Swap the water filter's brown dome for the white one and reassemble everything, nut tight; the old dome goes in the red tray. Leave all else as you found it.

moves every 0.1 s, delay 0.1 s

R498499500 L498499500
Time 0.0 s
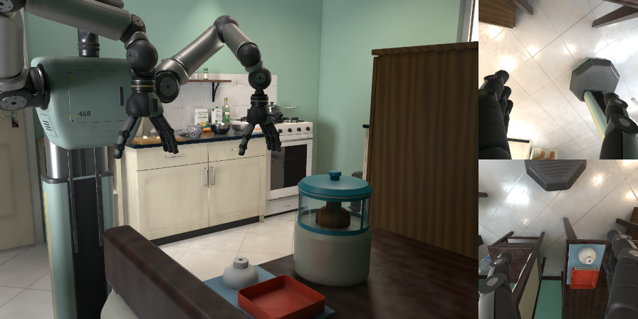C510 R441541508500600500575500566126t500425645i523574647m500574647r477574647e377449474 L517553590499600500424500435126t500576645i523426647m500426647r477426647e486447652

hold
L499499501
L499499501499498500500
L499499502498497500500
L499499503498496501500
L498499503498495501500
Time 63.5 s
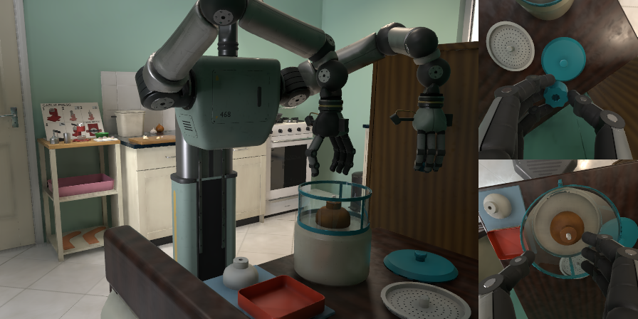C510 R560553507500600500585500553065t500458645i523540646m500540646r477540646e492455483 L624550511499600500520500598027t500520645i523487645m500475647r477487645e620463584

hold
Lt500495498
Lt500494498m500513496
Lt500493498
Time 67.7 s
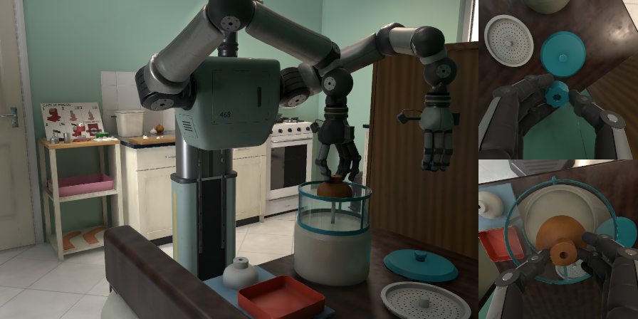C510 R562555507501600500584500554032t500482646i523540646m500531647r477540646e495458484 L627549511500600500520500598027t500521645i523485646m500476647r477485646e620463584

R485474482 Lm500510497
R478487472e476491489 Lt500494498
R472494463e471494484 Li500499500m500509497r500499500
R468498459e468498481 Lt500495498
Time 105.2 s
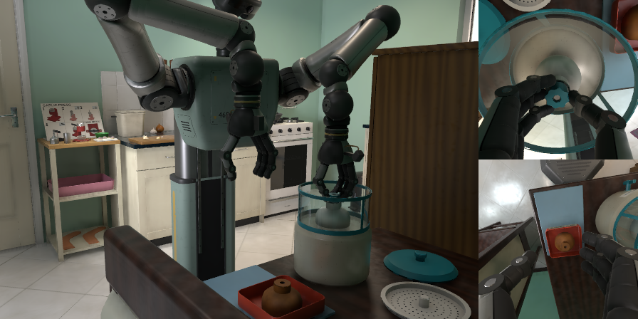C510 R506549479500600500585500553060t500460645i523540646m500538647r477540646e436454465 L563570508500600500404500472026t500521645i523488645m500477647r477488644e603455557

L503499502500551499500
L503500501500550500500t500488496m500511497
L503500501500547500500t500489496i500499500m500510497r500499500
L503499501500530499500
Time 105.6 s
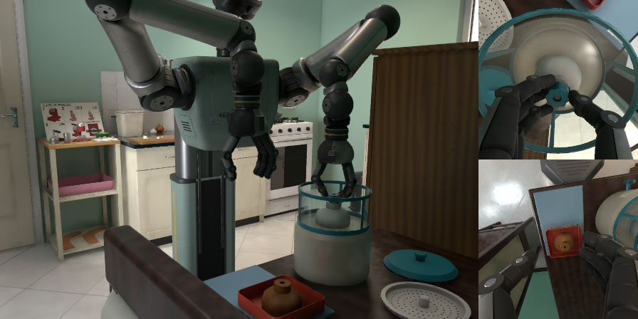C510 R506549479500600500585500553060t500460645i523540646m500538647r477540646e436454465 L563570509500600500412499548027t500521645i523487645m500477647r477487645e603455557

Lt500490497
hold
Lt500489496
Lt500491497m500508498
Lt500497499m500503499
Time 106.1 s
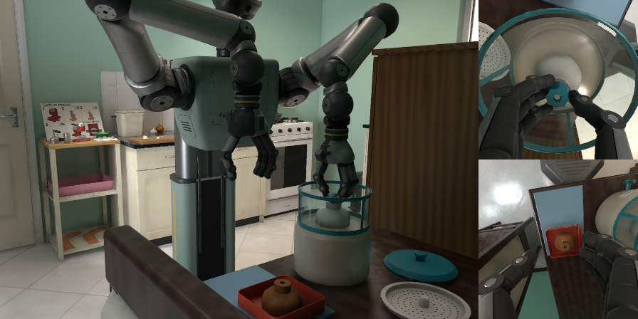C510 R506549479500600500585500553060t500460645i523540646m500538647r477540646e436454465 L563570509500600501428500569027t500522645i523486645m500477647r477486645e602454557

Lt500501500m500499500
Li500499500r500499500
L502500501500496500500i500498500m500499500r500498500
L501500501499487500500t500500499i500498500m500498500r500498500
L500499500499476500500t500502500i500496500m500496500r500496500
L500499500500462500500t500506500i500490501m500494500r500490501
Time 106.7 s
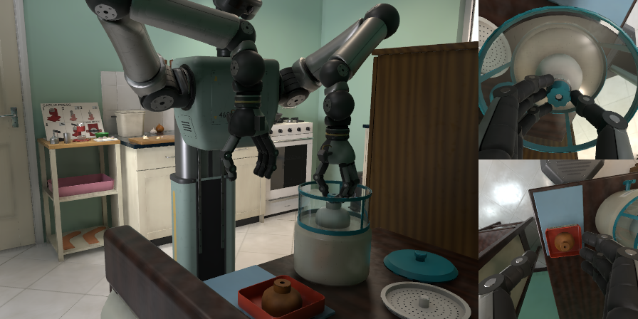C510 R506549479500600500585500553060t500460645i523540646m500538647r477540646e436454465 L563570509500600500422500563031t500525645i523485645m500476647r477485645e602454557

L500500500500451500500t500508499i500488501m500494499r500488501e505507498
L500500501500447500500t500507499m500497499
L499499501500446500500t500503500i500494501m500500499r500494501
L499499501499446500500t500499500m500501500e505508500
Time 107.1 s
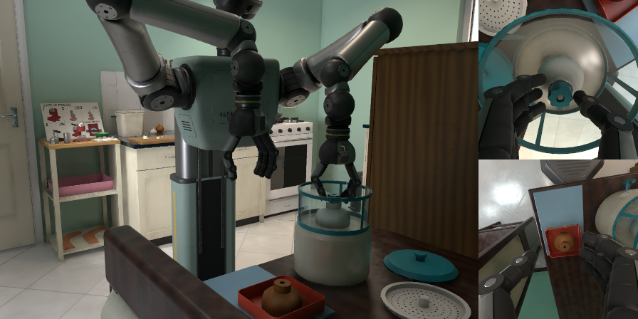C510 R507549479500600500585500553060t500460645i523540646m500538647r477540646e436454465 L564570509500600500400500500044t500532645i523474646m500470647r477474646e605457557

L500500501499446500500
L500499501500446500500
L499499501500446500500e504508498
L499500501500446500500
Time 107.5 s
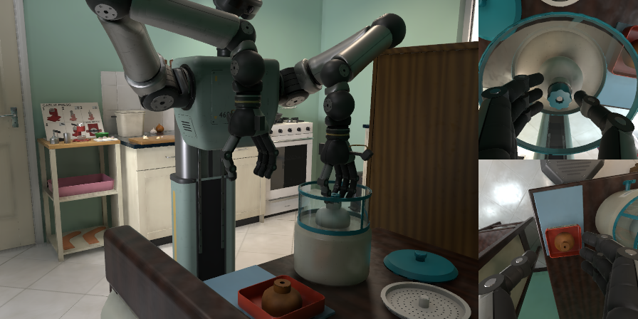C510 R507549479500600500585500553060t500460645i523540646m500538647r477540646e436454465 L564570509500600500432500427043t500531645i523472647m500471647r477472647e607461557

L500500501500446500500
L500499501500446500500e503507499
L500499502500446500500
L499499501499446500500
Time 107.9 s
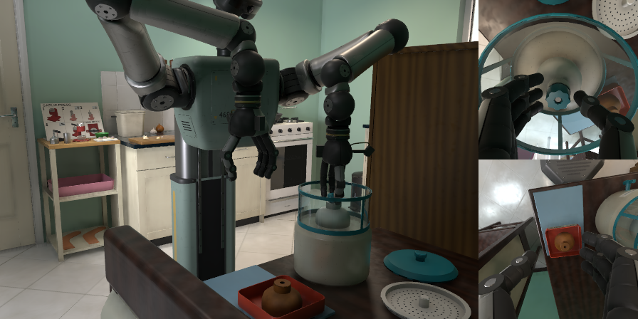C510 R507549479500600500585500553060t500460645i523540646m500538647r477540646e436454465 L564570509500600500508500400043t500531645i523472647m500471647r477472647e609464557

L499500501500446500500e503507499
L499499501500446500500
L499499501500446500500
L500500501500447500500e503507499
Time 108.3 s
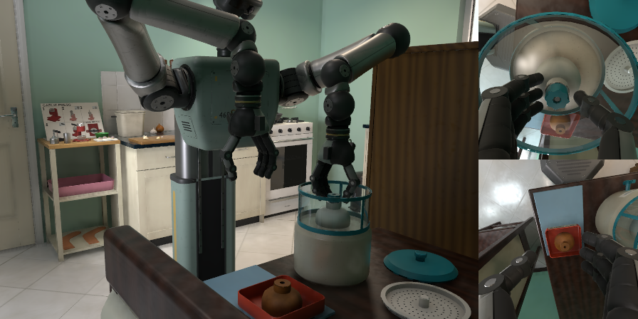C510 R507549479500600500585500553060t500460645i523540646m500538647r477540646e436454465 L563570509500600500579500438043t500531645i523472647m500471647r477472647e611468557

L500500501500446500500
L500499502500446500500
L499499501499447500500e501503499
L500499501500446500500e496493499
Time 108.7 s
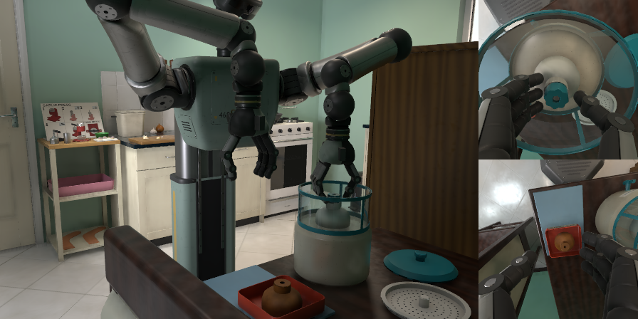C510 R507549479500600500585500553060t500460645i523540646m500538647r477540646e436454465 L564570509500600500599500515043t500531645i523472647m500471647r477472647e612471557

L500499501500446500500
L499499501499446500500e501503500
L499500501500450500500
L500499501500469500500
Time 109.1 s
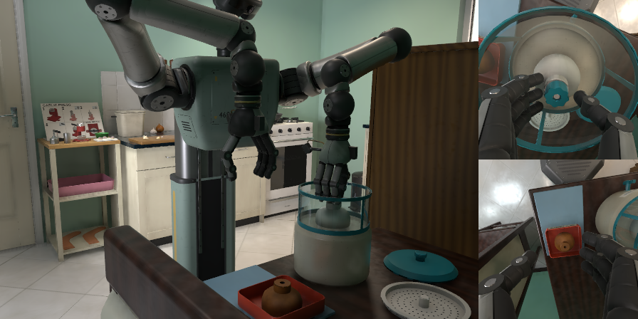C510 R506549479500600500585500553060t500460645i523540646m500538647r477540646e436454465 L564570509500600500556500583043t500531645i523472647m500471647r477472647e612470557

L500500501500489500500
hold
hold
L499499501t500499500i500502500m500502500r500502500
